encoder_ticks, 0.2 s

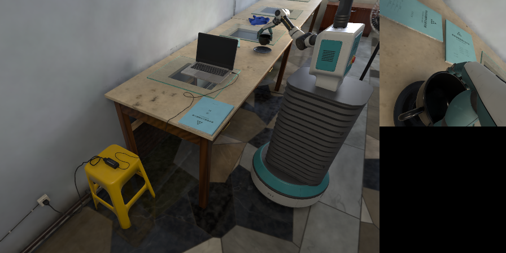R joints 59 34 65 41 -87 -26, 631 -479 904, 0 0 -100, 97 24 0, 96, tips 16 -8 123, 21 105 123, 4 102 125, -13 101 122, -28 99 105. Torso joints 251. Base. Camera -218 1364 1579, 52 -56 -65, -74 -68 -2
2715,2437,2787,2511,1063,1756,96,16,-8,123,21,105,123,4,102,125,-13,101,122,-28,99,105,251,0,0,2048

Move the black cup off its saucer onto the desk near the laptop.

2634,2428,2936,2454,1045,1928,81,13,20,125,21,89,126,5,84,125,-12,95,123,-28,101,105,251,0,0,2048
